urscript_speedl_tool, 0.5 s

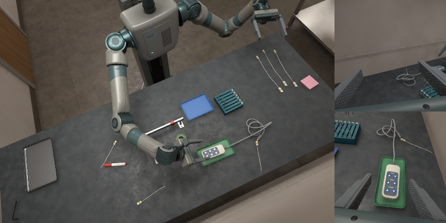R 84 1068 268, 70 67 25, 34 -1 -94, 85. L 480 896 836, 8 7 -99, -100 -5 -8, 128. Base. Camera 1194, -9 90 42, 100 10 0

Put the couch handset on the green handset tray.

speedl(in_tool([0.024, -0.021, -0.059, -0.12, 0.05, 0.08]), a=5) # right
rq_move(76) # right
speedl(in_tool([0.000, 0.001, 0.000, 0.00, 0.00, 0.00]), a=5) # left
rq_move(0) # left
set_base([0.000, 0.000, 0.000])
